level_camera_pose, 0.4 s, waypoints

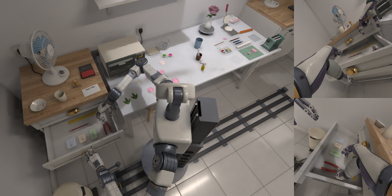R -311 1119 573, -1 98 -18, -94 -7 -34, 72, tips 15 3 124, 24 90 126, 6 91 125, -10 40 66, -22 39 59. L -339 1142 296, -34 80 49, 55 60 -59, 96, tips 15 12 123, 21 -106 124, 4 -106 125, -13 -107 122, -28 -104 102. Base. Camera 1898, 1 83 55, 100 -1 0
R422780393499598482406493466072t500500500i500500500m500500500r500500500l500500500 L415786324466580549555560441096t500500500i500500500m500500500r500500500l500500500 B500500500

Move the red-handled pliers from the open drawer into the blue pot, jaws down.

R418801387499600502411500455072l500500501 L417805322467579552543562434096
